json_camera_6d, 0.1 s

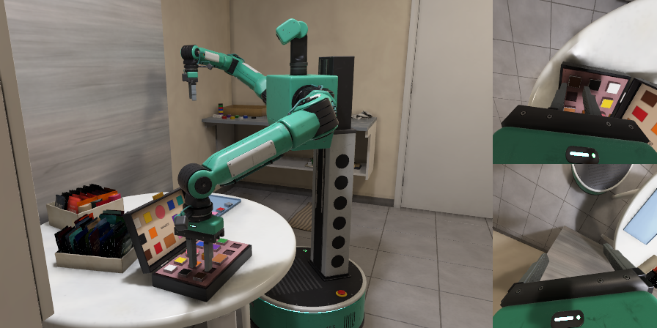R -261 -326 1871, 2 97 25, 24 24 -94, 110. L -110 240 926, 1 97 25, -90 -10 43, 32. Base. Camera 1258, -1 -97 -25
{"right": {"position": [-0.261, -0.326, 1.871], "rotation": [0.971, -0.076, 0.228, 0.240, 0.241, -0.940], "gripper": 0.110}, "left": {"position": [-0.110, 0.240, 0.926], "rotation": [-0.436, 0.231, -0.870, -0.900, -0.098, 0.425], "gripper": 0.032}, "base": [0.000, 0.000, 0.000]}

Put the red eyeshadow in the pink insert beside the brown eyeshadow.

{"right": {"position": [-0.261, -0.326, 1.871], "rotation": [0.971, -0.075, 0.228, 0.240, 0.240, -0.941], "gripper": 0.110}, "left": {"position": [-0.105, 0.219, 0.959], "rotation": [-0.444, 0.231, -0.866, -0.896, -0.100, 0.433], "gripper": 0.036}, "base": [0.000, 0.000, 0.000]}
